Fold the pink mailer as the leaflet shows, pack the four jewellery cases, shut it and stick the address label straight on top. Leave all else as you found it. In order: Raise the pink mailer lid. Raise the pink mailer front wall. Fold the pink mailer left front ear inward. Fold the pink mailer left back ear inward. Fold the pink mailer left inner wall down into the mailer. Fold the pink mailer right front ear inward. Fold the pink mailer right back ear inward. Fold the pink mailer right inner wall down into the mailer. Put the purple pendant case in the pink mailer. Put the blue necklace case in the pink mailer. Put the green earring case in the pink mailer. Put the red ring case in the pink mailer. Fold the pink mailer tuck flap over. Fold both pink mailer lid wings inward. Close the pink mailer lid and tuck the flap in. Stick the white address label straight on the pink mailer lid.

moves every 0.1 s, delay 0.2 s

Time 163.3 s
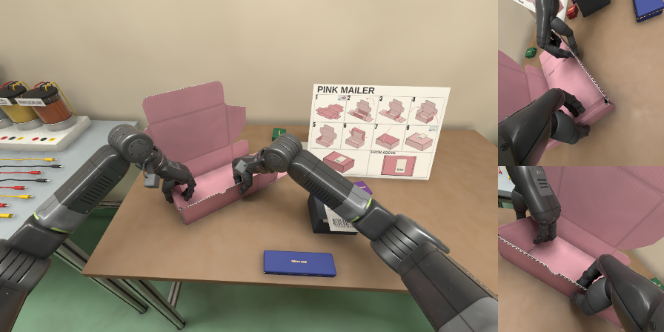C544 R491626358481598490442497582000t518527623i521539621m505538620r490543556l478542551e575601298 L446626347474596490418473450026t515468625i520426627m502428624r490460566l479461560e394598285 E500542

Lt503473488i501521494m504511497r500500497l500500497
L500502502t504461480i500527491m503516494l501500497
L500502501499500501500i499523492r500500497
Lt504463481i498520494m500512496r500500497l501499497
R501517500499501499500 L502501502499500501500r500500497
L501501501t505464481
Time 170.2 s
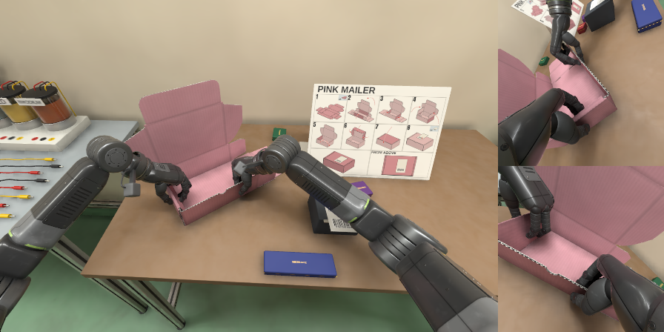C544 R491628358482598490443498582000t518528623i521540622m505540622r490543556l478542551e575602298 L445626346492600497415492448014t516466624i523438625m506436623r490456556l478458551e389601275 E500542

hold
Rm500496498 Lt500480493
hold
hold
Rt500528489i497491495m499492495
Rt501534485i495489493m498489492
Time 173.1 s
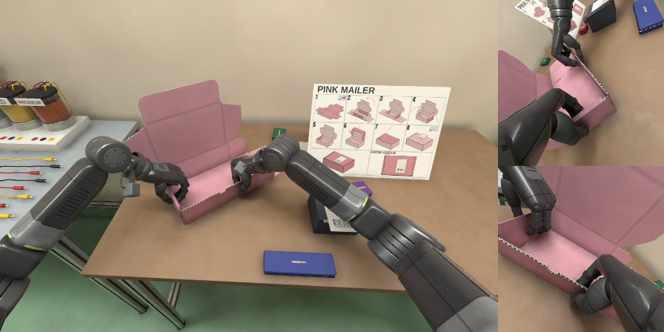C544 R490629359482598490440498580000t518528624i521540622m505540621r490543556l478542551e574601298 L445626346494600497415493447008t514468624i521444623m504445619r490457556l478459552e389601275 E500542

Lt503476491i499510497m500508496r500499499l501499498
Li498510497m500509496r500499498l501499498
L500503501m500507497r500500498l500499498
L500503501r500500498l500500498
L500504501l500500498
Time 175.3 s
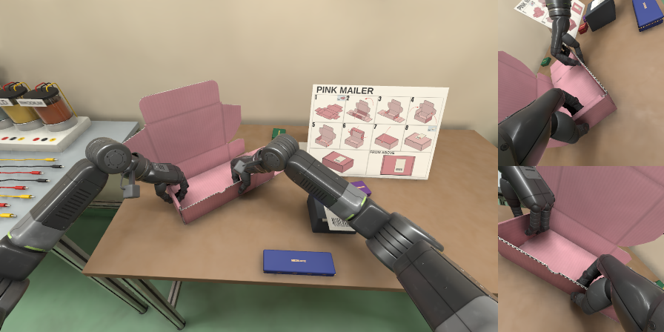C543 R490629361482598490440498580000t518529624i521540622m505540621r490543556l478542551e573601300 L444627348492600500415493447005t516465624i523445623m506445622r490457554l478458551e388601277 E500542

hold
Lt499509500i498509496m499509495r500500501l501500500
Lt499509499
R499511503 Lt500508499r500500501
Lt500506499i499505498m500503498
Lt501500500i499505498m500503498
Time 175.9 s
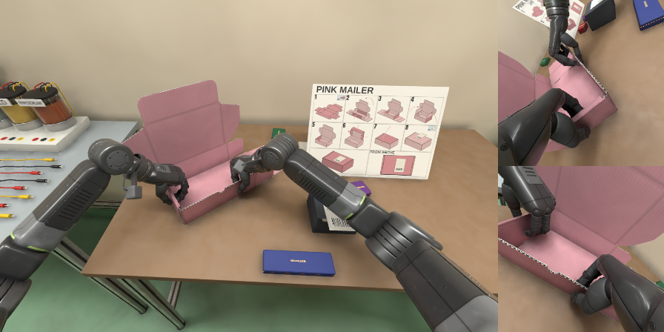C544 R489629360482598489440498580000t518529624i521540622m505540621r490543556l478542551e572601300 L445628348492600500415493448007t515473624i521451620m505452618r490457551l478458550e388601276 E500542

Lt501499500i499505497m500503498r500500502
Li499506497
hold
Li500505497
hold
Lr500500502
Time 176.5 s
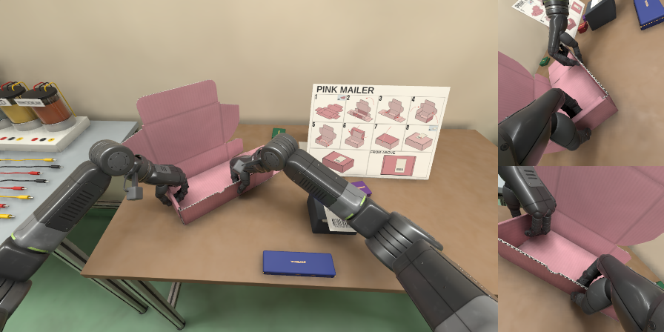C544 R489629360482598489440498580000t518529624i521540622m505540621r490543556l478542551e572601299 L445628347493600499415493448006t516475624i520454619m504454616r490458550l478458550e388602275 E500542

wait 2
R501513499t500519494i498494497m499494497
R502515498t500499500i500499500m500499500
R502513497499499499500i500501500m500501500
R502508496499497499500t500498500i500501500m500501499
R502497497t499499500i500502501m500502500 Li500504498
R502494497t500498500i501503501m500503500 Li500505497m500502498
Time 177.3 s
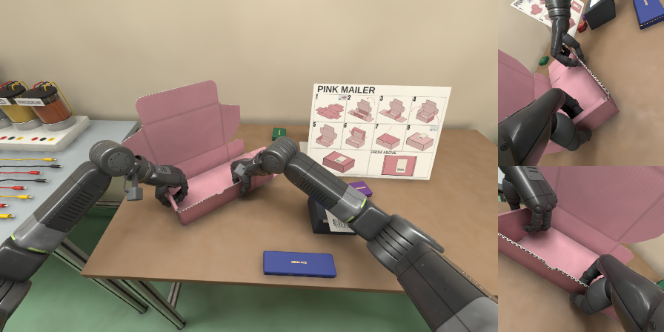C544 R490631359483598489440499580000t519526624i521541622m506541622r490543556l478542551e573602298 L445629347492600499415493448006t516477624i520456618m505456615r491458549l478458550e389602274 E500542

R502491497t498496500i503516501m501513502r500499504l501498502 Li499505496m501503497
R501486498t498498501i502520502m501516503l500499503
R501485498t497501501i501518501m500514503r500497504l501498505 Lt501494499i498502499
R501487498t498504500i500508501r500499505l500499503 Lm500502499
R501492498t499505500m500503501r500499505
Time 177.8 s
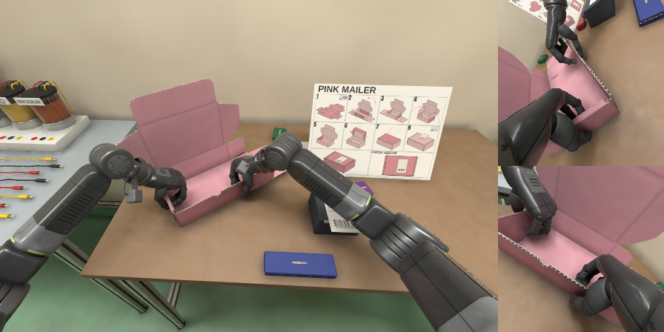C544 R492627358483598489438498578019t517523624i523557624m507556624r490542559l478541554e575601298 L445631346493600497415493447005t516479624i521459615m505458613r491457552l478458551e389602273 E500542

Rt499505500r500500504l500500502
Rm500501500 Li501503498
Rt500504499r500500502 Li501504497
Rt500504499r500500501l501500502
Lm500503497
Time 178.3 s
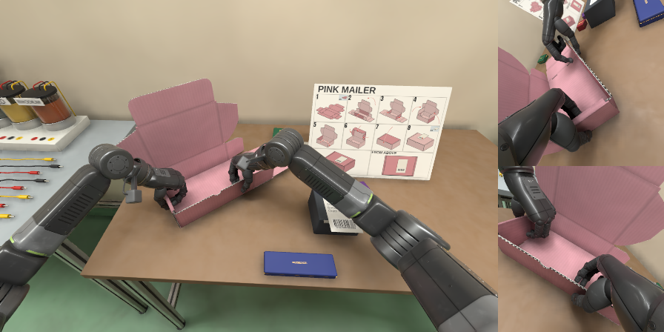C544 R492625357483598488438499578018t515528625i523561625m506561625r490540565l478540558e575599298 L445631346493600497415493447005t516479624i519459615m505459612r491458552l478458551e389602273 E500542

R500499498 Li501503498m500504496
R500499497l500499501
R501499497
Rt501500500
hold
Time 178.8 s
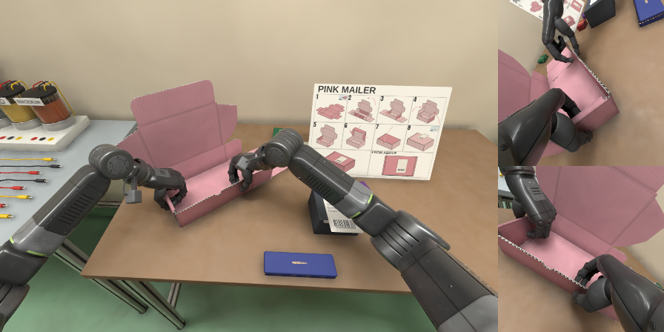C544 R492624357483598489438498578016t515530624i523561625m506561625r490540566l479539559e575599298 L445631346494600497415493447005t516480624i520460614m505460611r491458552l478458551e389602272 E500542

Rt500501500
hold
Rt500503500i501497500m500496500 Lt499488499i501486508m501482514r499502514l501503508
Rt500504500 Lt500479496i503482509m501486512r499502511l501502506
Ri500496500m500495500 Lt501472493i503489506m501492507r499500506l500501502
Rt500504500i500496500m500495500 Lt499493500i504488504m501489503r500500503l500500502
Rt500499500i500496500m500495500 Lt499494501i502492503r500500503l500501503
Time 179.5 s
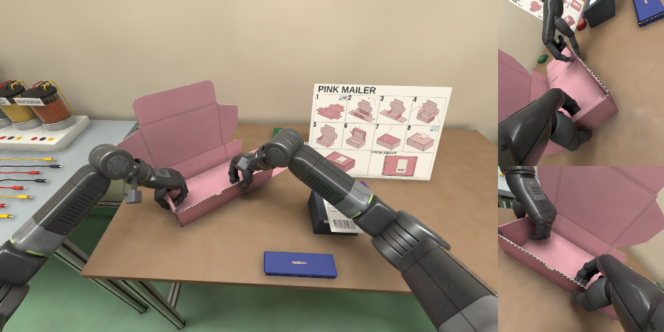C544 R492624357483598488438499578011t515533624i524559625m506558625r490540566l478539560e576600298 L444631346493600497415493447012t516476624i520449621m506448622r490460562l479461557e389602273 E500542

Ri500496500m500495500 Lt499493500r500501504l501501503
Ri500496500 Lt499491499r500501503
Ri500496500 Lt499489498r500501503l501500501
Rt501508498i499498499m500497498l501500499 Lt499488498r500502503
Rt502522493i498493496m499491495r500500497l501501498 Lt499487497
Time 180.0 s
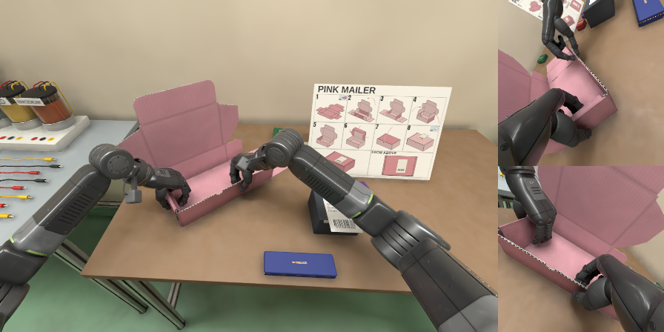C544 R492624357483598488438499578004t515533624i524553625m506551625r490540566l478539560e576600298 L444631346493600497415493448023t515475626i524437625m507437625r490459565l479461559e389602273 E500542

Rt504533485i496487493m499486491l501500497 Lt500486497l500500501
Rt505537481i496486493m499485490r500500497l501500497 Lt500485497r501502502
R500499500r500500497l501500497 Lt500484496r501503502
Lt500483496
Ri493488494m499486491r500500497l500500498 L502500500501499498500l500500499
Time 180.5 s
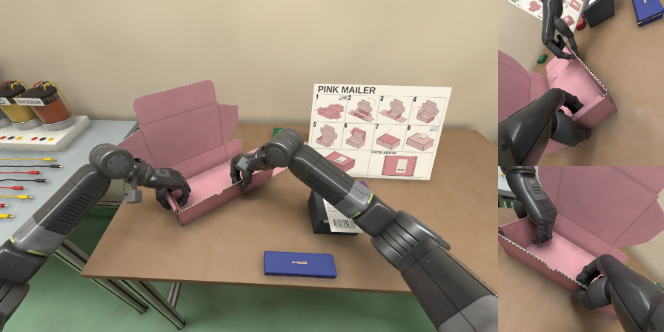C544 R492624357484598488438499578000t515537624i522549623m505549624r490541564l479539557e575599299 L444631346493600497415492448022t515475626i524437625m507437625r490459566l479461560e389602273 E500542

R499501500l500500498 L502494501501495497500t499482495
R499503500 L501488501502493495500t499480494
R499505500r500501497l500501498 L499483500505495492500
R499505499 L498482498507498489500t501476493
R500506500 L497485498509499487500t503473493
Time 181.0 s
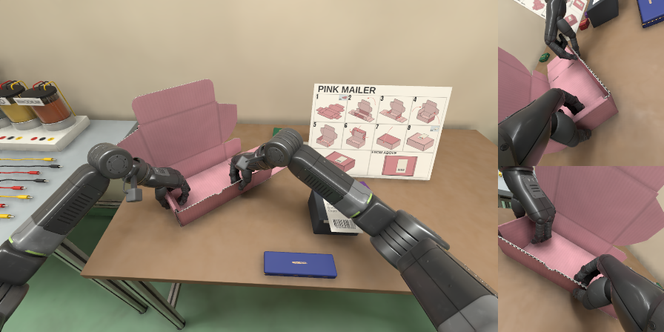C544 R492624357483598489438499579000t516537624i527549623m506548623r490541560l479539554e575599298 L444630346494600497417493445023t515476626i524437625m507437625r490459567l478461559e388602272 E500542

R500507502i493487493r500501498l500501499 L497488499509498486500t504469492r500504500
R501507503 L497490500508498488500t505465490r500504500l500501500
R502507503 L497491501506498490500t505461489
R503507503 Lt506458488r500506498
R503507503 Lt505457487
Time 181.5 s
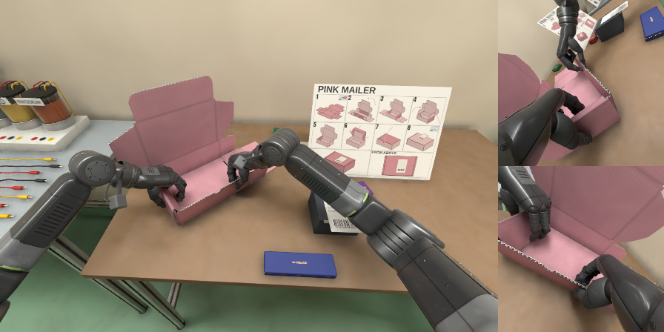C544 R489625359482598489438497578000t516538623i522550624m507551624r490542556l478541552e573599299 L444626345510599507418512445032t512485626i524437625m507437625r490458569l479460560e385603265 E500542

Lt506456486l501501500
Lt506455485r501508496
hold
Rt504533482m498482490r499501499l500501499 Lr501508495
Lt504457485i500498500m500498500
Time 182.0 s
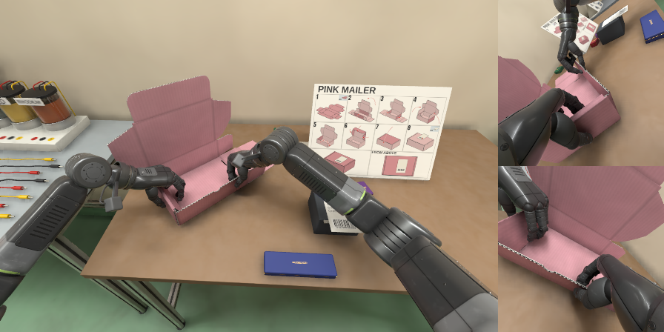C544 R489625360482598489438497578000t515538623i521550624m507551624r490542556l478541551e572599300 L444625345512599509418515445032t514484626i524437625m507437625r490457569l479461560e384604264 E500542

L500494501t504462487i500492500m500493501
L500495501t503467488i500488500m500488500r501509494
Lt503467489
L499495502t503467490
Lr501508494l500499501
hold
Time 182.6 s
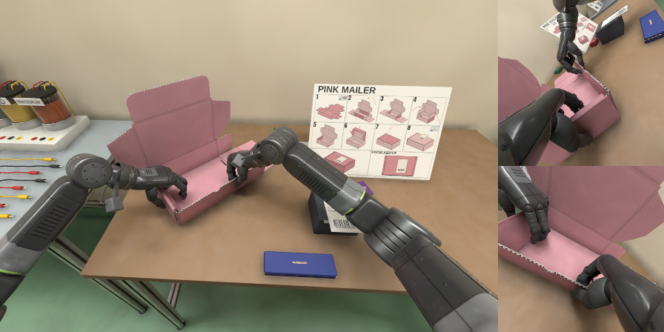C544 R488625360482598489437497578000t515538623i521550624m506551624r490543555l478542550e572599300 L444626345512599508417515445042t514485625i524428625m507428625r490458568l479462559e384604264 E500542

hold
L498493501t503466491r500508494
hold
Rt503533483m499481489 L498492501
Lt503467492
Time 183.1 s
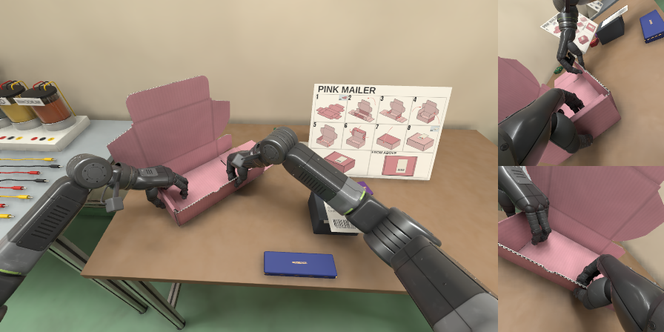C544 R488625360482598489437497578000t515538623i521550624m506551624r490543555l478542550e572599300 L444626345512599508417515445046t514486625i524425625m507425625r490459567l479461560e384604264 E500542

L498492501
Lr501507494
Lt502467492r501507495
hold
Lr501507496
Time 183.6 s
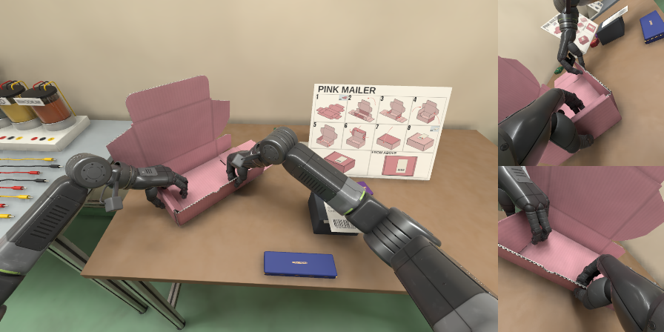C544 R488625360482598489437497578000t515538623i521550624m506551624r490543555l478542550e572599300 L444625345512599508418515445047t515487625i524425625m507425625r490460566l479461560e384604264 E500542

Lt501467492
L499494501502497497500t501470493i500496500m500497500
L499495501500497500500t500476495i500491500m500491500r501506497
L499495502498497503500t500478496
L499496502496497506500t500479496
L500497502495497507500t500481497i500498500
L501498501494498508500t500483498r500504497
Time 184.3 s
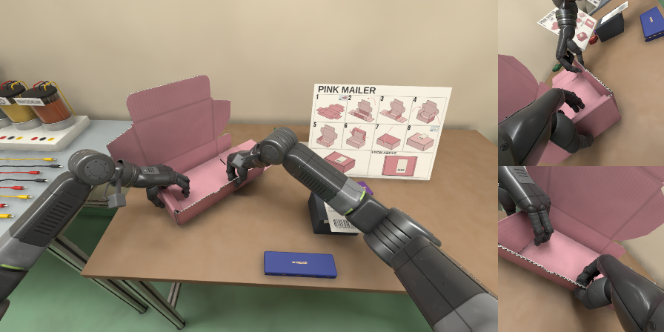C544 R488625360482598489437497578000t515538623i521550624m506551624r490543555l478542550e572599300 L444625345507600505417509444054t515486624i524417625m507417625r491462565l479461560e385603266 E500542

L502498500494499508500t499487498r500503499
Rt502534482i499487494m499481488 L502497500494499508500t499490498r500502501
L502497500495499507500t499494499r500501501
R503505499 L502496500496499506500t500496499r499498499
L502496500497500504500t500499500r499497499
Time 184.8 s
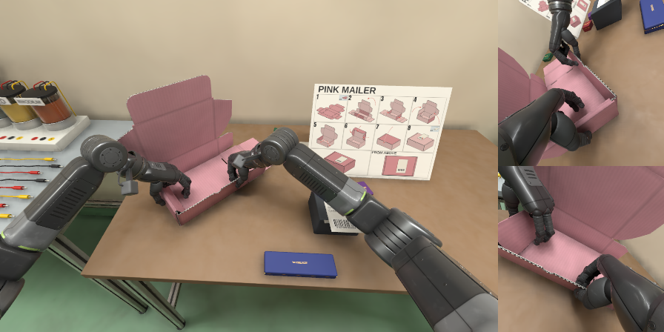C544 R489625360482598490438497578000t514538623i521549624m506551624r490543555l478542550e573599300 L443625345493600495418492443049t515480624i524416625m507416625r491465565l479461560e388600274 E500542

L502496500498500502500t500501500r500497499
L502498499499500501500t500503500r500497502
Lt500504500r500497502
Lt500506500
Lt500507500i500501500
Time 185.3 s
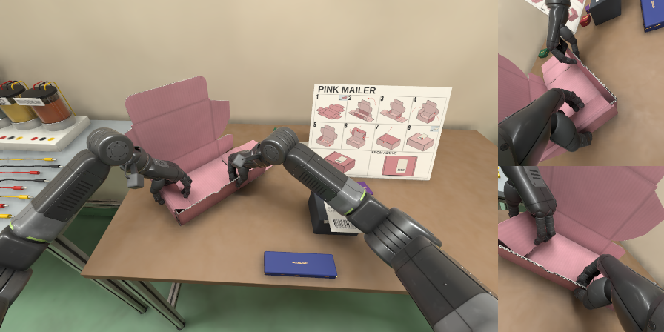C544 R489625360482598489438497578000t514538623i520550624m506551624r490543555l478542550e572599300 L443624345487599491419484443051t515482624i524415625m507416625r490462565l479461560e389598278 E500542

Lt500507500
hold
hold
L501498499
L501498497
hold
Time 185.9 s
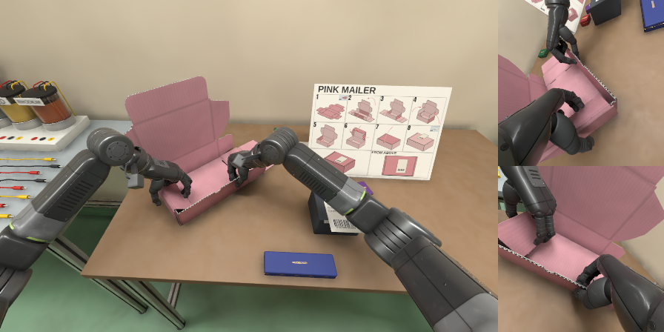C544 R489625360482598489438497578000t514538623i520550624m506551624r490543555l478542550e572599300 L444624345487599491419484443060t514491624i524415625m507415625r490460566l479461560e389598278 E500542

L500498497
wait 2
Li500502500
L501499500500499500500m499500501
R503506499499499499500 L500497500502495499500
R503507499499498499500 L499495501504492497500
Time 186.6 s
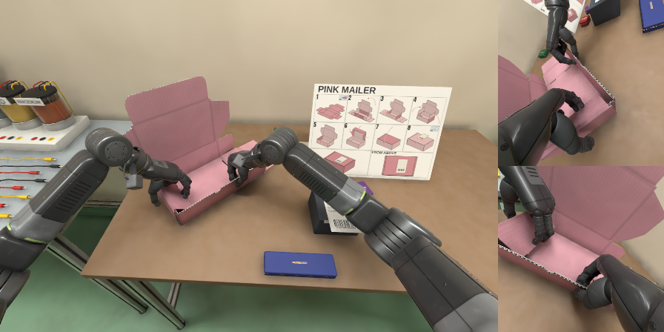C544 R489625360482598489438497578000t514538623i520550624m506551624r490543555l478542550e572599300 L443624345487599491419484443061t514491624i524415625m507415625r490460566l479461560e389598277 E500542

R504508499499497499500 L498494501505489495500
R504509500500496499500 L498495501506490494500m501501499
R503511501499496499500 L498494499508493491500i499500500
R503513502499496499500 L497494497509498489500i500499500
R502514503t506534482i499485493m499484491 L496495496510501488500
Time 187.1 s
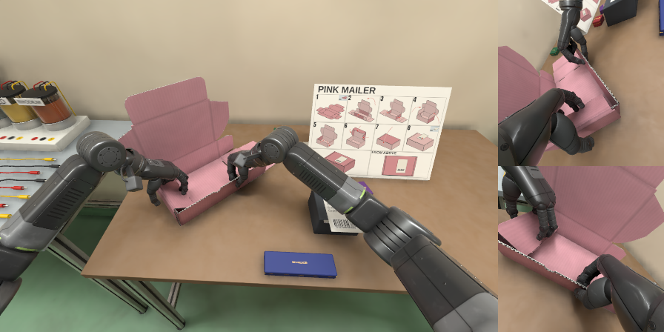C544 R489625361483598489434497575000t514538623i520550624m506550624r490543555l478542550e572599300 L443622346494600496427493432060t514491624i524417625m506415626r490460566l479461560e387599273 E500542

R501515504 L497497497510502489500e492508473
R500515505 L498499499508502491500
R499515506 L498500500506502494500
R498515507 L499501502503501497500
R498515507
